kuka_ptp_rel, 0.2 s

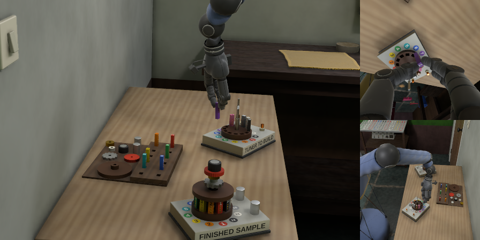R joints 129 20 -135 107 -70 31 -127, 704 -199 146, -15 -25 -96, 35 -92 18, 15, tips 0 -13 176, 15 11 179, -15 39 178. Torso joints 565. Base. Camera 789 1602 718, 2 -94 -33, -100 -3 4

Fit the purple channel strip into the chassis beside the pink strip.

PTP_REL {A1 -0.15, A2 2.00, A3 -0.25, A4 3.01, A5 0.27, A6 -1.94, A7 2.59}
GRIP(0.3)
